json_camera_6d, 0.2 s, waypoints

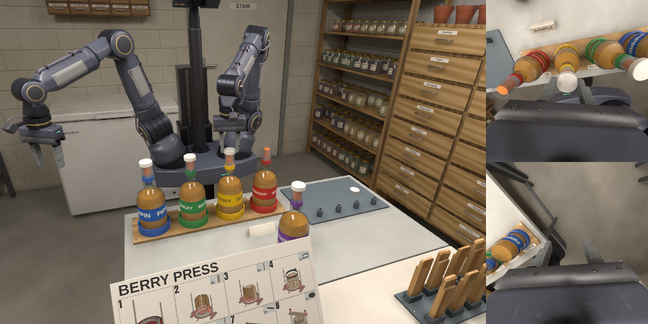R -602 2 929, -2 90 44, -99 -9 14, 60. L -48 -47 1062, -1 90 43, -100 2 -8, 41. Base. Camera 1447, 2 -90 -43
{"right": {"position": [-0.602, 0.002, 0.929], "rotation": [-0.165, 0.430, -0.887, -0.986, -0.086, 0.141], "gripper": 0.060}, "left": {"position": [-0.048, -0.047, 1.062], "rotation": [0.084, 0.433, -0.897, -0.996, 0.023, -0.082], "gripper": 0.041}, "base": [0.000, 0.000, 0.000]}

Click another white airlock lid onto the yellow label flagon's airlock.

{"right": {"position": [-0.602, 0.002, 0.929], "rotation": [-0.165, 0.430, -0.888, -0.986, -0.087, 0.141], "gripper": 0.060}, "left": {"position": [-0.048, -0.046, 1.062], "rotation": [0.084, 0.433, -0.897, -0.996, 0.023, -0.082], "gripper": 0.035}, "base": [0.000, 0.000, 0.000]}
